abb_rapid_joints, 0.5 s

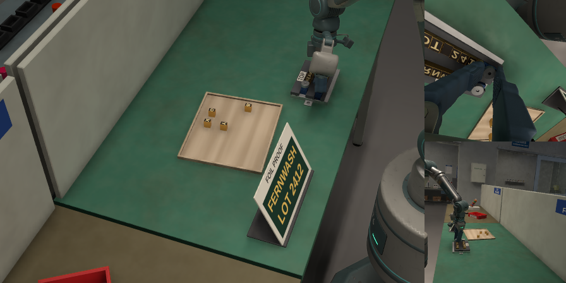R joints 57 22 113 9 57 -61, 297 -347 48, 1 24 -97, 4 97 24, 22. Torso joints 39. Base. Camera 547 1064 1225, 3 -71 -70, -100 -2 -3
MoveAbsJ [56.9,22.2,112.6,9.5,57.1,-60.5], vmax, fine, tool0;
g_MoveTo 21.9;
Set_torso [38.9];
Set_base [0.0,0.0,0.0];

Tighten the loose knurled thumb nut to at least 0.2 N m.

MoveAbsJ [59.1,17.4,120.3,19.5,43.3,-8.9], vmax, fine, tool0;
g_MoveTo 12.3;
